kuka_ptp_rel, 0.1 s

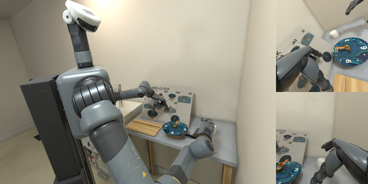R joints 11 38 -43 94 -1 8 70, 579 -50 128, 29 75 -60, 79 16 59, 96, tips 17 -13 122, 29 104 124, 6 107 125, -18 107 121. L joints -5 50 -18 131 26 -68 34, 485 253 143, 0 -1 -100, -99 14 0, 70, tips 17 13 122, 29 -104 124, 6 -44 75, -13 -40 66. Torso joints 778. Base. Camera 105 -595 592, 24 92 -30, 95 -28 -11

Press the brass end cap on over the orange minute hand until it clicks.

END
